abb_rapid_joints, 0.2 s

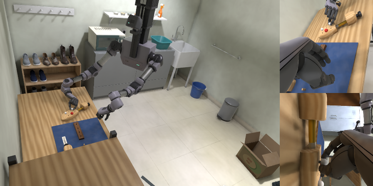R joints 26 24 62 94 -76 -144, 608 -278 58, 75 38 -53, -31 92 23, 6, tips 16 31 124, 22 59 125, 5 45 63, -12 43 55, -28 40 51. L joints 50 -11 56 28 -93 -67, 639 60 142, 0 0 -100, -17 98 0, 29, tips 15 -25 124, 22 -69 125, 5 -69 125, -11 -40 66, -27 -38 60. Torso joints 507. Base. Camera 1670 661 1200, -80 -27 -54, -42 89 18
T_ROB_R: MoveAbsJ [25.9,23.8,61.9,94.1,-75.7,-143.9], vmax, fine, tool0;
T_ROB_R: g_MoveTo 5.6;
T_ROB_R: Set_thumb [15.7,31.5,124.2];
T_ROB_R: Set_index [21.5,59.2,125.3];
T_ROB_R: Set_middle [5.0,44.9,62.8];
T_ROB_R: Set_ring [-11.8,43.3,55.5];
T_ROB_R: Set_little [-27.7,39.8,50.9];
T_ROB_L: MoveAbsJ [49.7,-11.4,56.2,27.7,-93.3,-67.2], vmax, fine, tool0;
T_ROB_L: g_MoveTo 28.6;
T_ROB_L: Set_thumb [15.1,-25.1,124.1];
T_ROB_L: Set_index [22.4,-68.9,125.2];
T_ROB_L: Set_middle [5.0,-68.6,125.3];
T_ROB_L: Set_ring [-11.3,-39.8,66.1];
T_ROB_L: Set_little [-27.1,-37.9,59.6];
Set_torso [506.7];
Set_base [0.0,0.0,0.0];

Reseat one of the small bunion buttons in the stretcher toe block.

T_ROB_R: MoveAbsJ [26.0,23.7,61.4,94.1,-75.7,-144.2], vmax, fine, tool0;
T_ROB_R: g_MoveTo 0.0;
T_ROB_R: Set_thumb [17.0,39.6,122.1];
T_ROB_R: Set_index [21.6,52.0,123.0];
T_ROB_R: Set_middle [5.0,44.2,63.3];
T_ROB_R: Set_ring [-11.6,42.7,55.8];
T_ROB_R: Set_little [-27.5,39.9,50.8];
T_ROB_L: g_MoveTo 28.8;
T_ROB_L: Set_thumb [14.8,-24.4,124.3];
T_ROB_L: Set_index [22.8,-69.4,125.3];
T_ROB_L: Set_middle [5.0,-68.7,124.9];
T_ROB_L: Set_ring [-11.4,-39.8,66.1];
T_ROB_L: Set_little [-27.4,-37.9,59.7];
Set_base [0.1,0.0,0.0];
